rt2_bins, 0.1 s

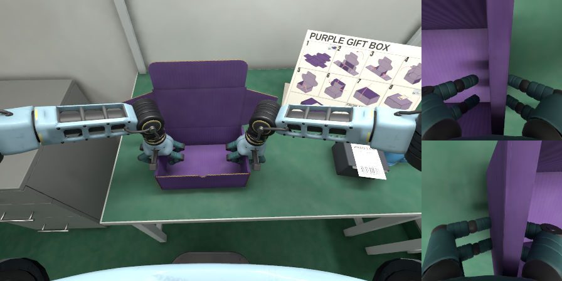R 440 -106 30, 0 12 -99, -1 99 12, 3, tips 19 -6 105, 19 14 106, -19 15 107, -19 -5 104. L 438 152 36, 0 0 -100, -1 100 0, 37, tips 19 27 111, 19 -26 111, -19 -27 111, -19 27 111. Base. Head 0 57. Camera 124 0 640, 54 0 -84, 0 -100 0

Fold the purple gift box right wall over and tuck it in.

0 128 128 125 126 128 130 254 128 128 128 128 128 128 128 128 128 128 128 128 128 128 128 128 128 128 169 128 128 128 128 128 128 128 128 128 128 128 128 128 128 128 128 128
